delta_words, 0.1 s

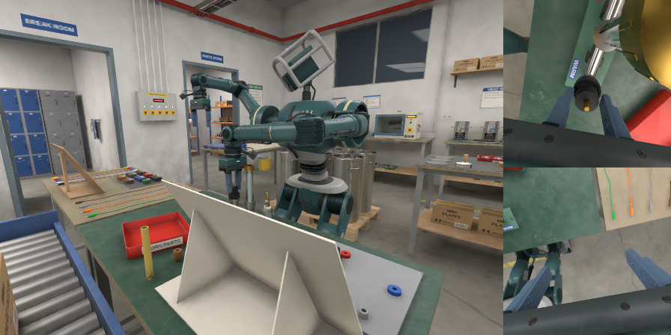R -251 32 1217, 0 100 0, -72 0 70, 110. L -72 266 895, 0 100 1, -61 0 -79, 39. Base. Camera 395, 0 20 98, 100 2 0

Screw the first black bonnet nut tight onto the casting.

R right 0 L ccw 28 B500500500
